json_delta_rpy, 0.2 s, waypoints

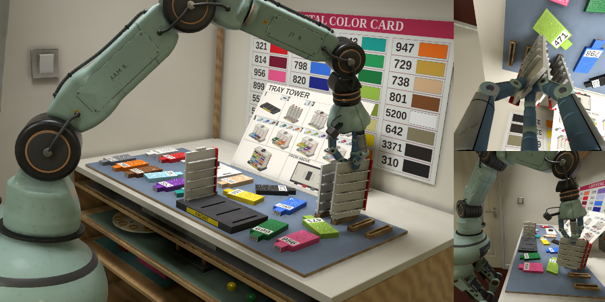R 571 -272 180, 26 -1 -96, 23 97 6, 0, tips 0 -12 145, 5 4 144, -5 4 145. Base. Camera -467 -1009 527, 64 72 -26, 76 -65 5

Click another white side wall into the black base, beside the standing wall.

{"arm": {"position": {"x": -51.1, "y": 20.0, "z": 9.3}, "rotation": {"roll": 3.3, "pitch": -0.7, "yaw": -11.0}, "grip": 0.23, "thumb": {"thumb_x": 0.0, "thumb_y": 26.6, "thumb_z": -18.2}, "index": {"index_x": -29.7, "index_y": -17.8, "index_z": -28.4}, "middle": {"middle_x": 30.4, "middle_y": -18.8, "middle_z": -30.4}}}
